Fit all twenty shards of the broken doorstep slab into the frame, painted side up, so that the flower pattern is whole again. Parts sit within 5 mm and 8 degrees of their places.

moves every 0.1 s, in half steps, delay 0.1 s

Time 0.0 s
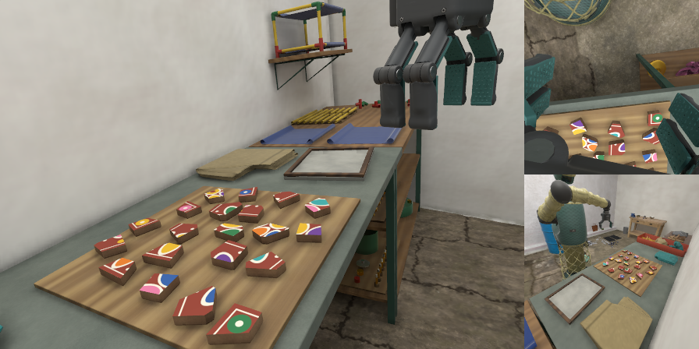C518 R542517333500600500419500442112e588444443

hold
B502500504
B506500514
B511500529
R498502500 B516501542
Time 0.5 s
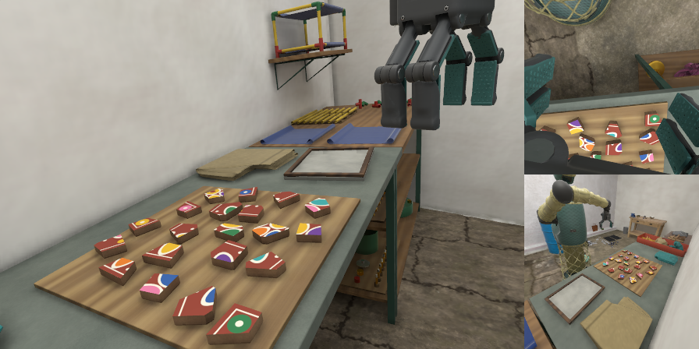C518 R541517330500600500422499438112e581444442

R498502498 B520501553
R498500498 B524501561
B526502568
B528502572
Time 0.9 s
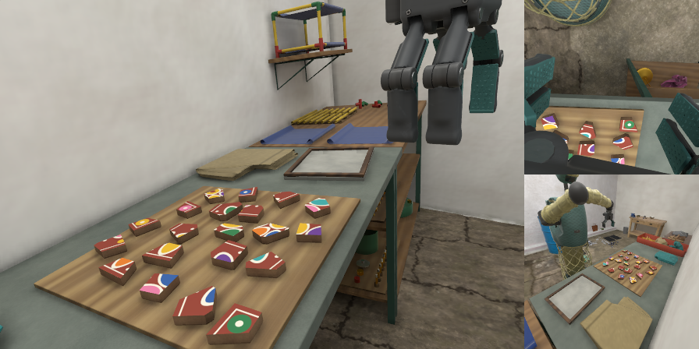C518 R536517319500600500432500427112e563444438

B528502570
R500500498 B527502567
B524502562
B521501554
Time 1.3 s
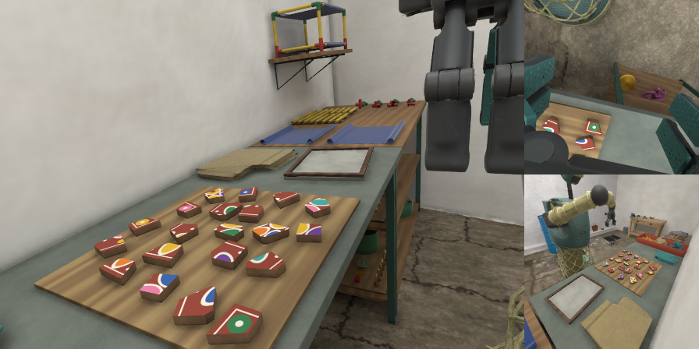C518 R533517302500600500452500412112e528444421

B517501542
R502498502 B512501530
B506500517
R502500502
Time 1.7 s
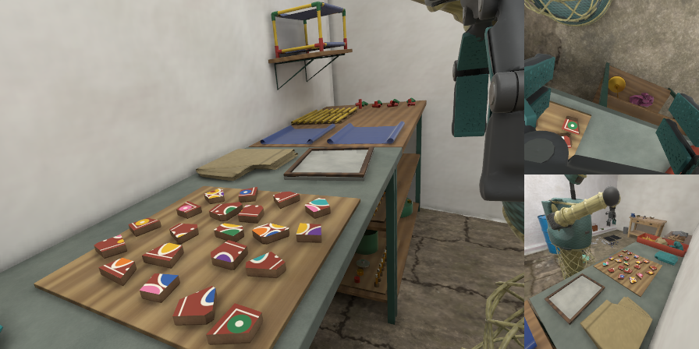C518 R533517295500600500460500408112e516444413

R502500502
hold
hold
hold
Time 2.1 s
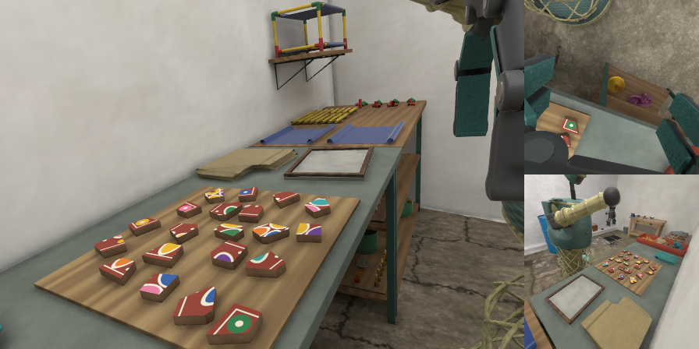C518 R533517295500600500460500408112e516444413

hold
hold
hold
R493502507
R484506516
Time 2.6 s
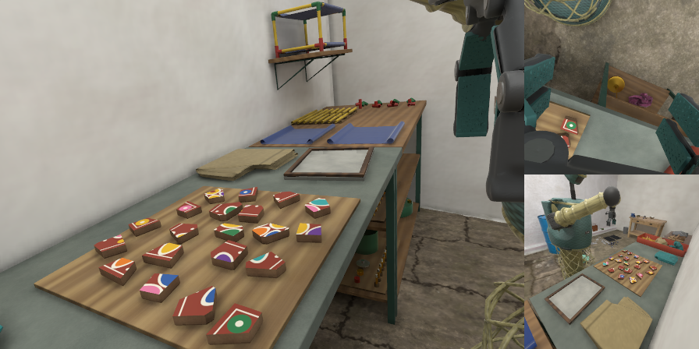C518 R533517295500600500460500408112e516444413

R470512533500502500500
R457518550500502500460
R445522563500502500460
R436526572500504500463
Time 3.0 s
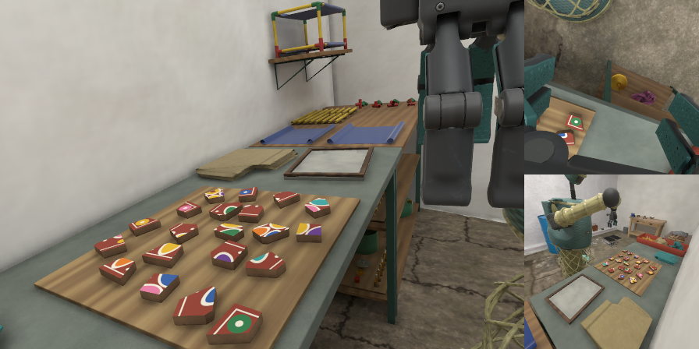C518 R525521304500600500459500409098e516447425

R432530575
R432530575500502500500
R432530575500504500500
R432530575
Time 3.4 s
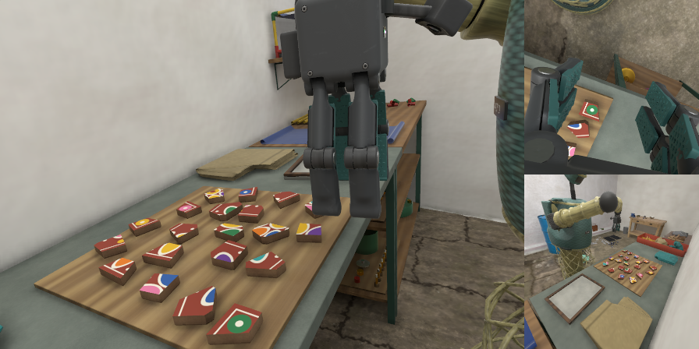C518 R510527320500600499457499410070e517454442

R432530575502502500500
R432530575502504502500
R432530575
R432530575500502500500
